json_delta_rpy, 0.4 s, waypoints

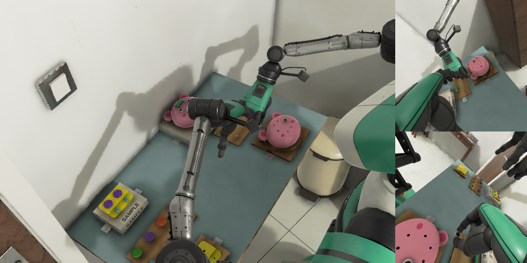R 472 -225 90, 0 5 -100, -1 100 5, 3, tips 15 34 124, 16 59 125, 7 44 66, -9 41 59, -21 40 53. L 455 -51 224, 0 0 -100, -11 99 0, 96, tips 15 28 114, 21 -121 114, 4 -123 115, -13 -122 111, -28 -117 92. Base. Camera 107 513 1044, 41 -49 -77, -82 -57 -7

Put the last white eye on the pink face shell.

{"right": {"position": {"x": -54.1, "y": -27.0, "z": -5.3}, "rotation": {"roll": 0.0, "pitch": 0.5, "yaw": 0.1}, "grip": 0.01, "thumb": {"thumb_x": 0.8, "thumb_y": 7.8, "thumb_z": -2.2}, "index": {"index_x": 0.9, "index_y": -7.4, "index_z": -2.3}, "middle": {"middle_x": 0.0, "middle_y": 1.0, "middle_z": -1.6}, "ring": {"ring_x": -1.0, "ring_y": 0.8, "ring_z": -0.8}, "little": {"little_x": -0.1, "little_y": 1.1, "little_z": -0.8}}, "left": {"position": {"x": -0.1, "y": 0.2, "z": -0.4}, "thumb": {"thumb_x": -0.1, "thumb_y": 0.1, "thumb_z": -0.1}, "middle": {"middle_x": 0.0, "middle_y": 0.0, "middle_z": -0.1}, "ring": {"ring_x": 0.1, "ring_y": 0.2, "ring_z": 0.1}, "little": {"little_x": -0.2, "little_y": -1.1, "little_z": -0.9}}}
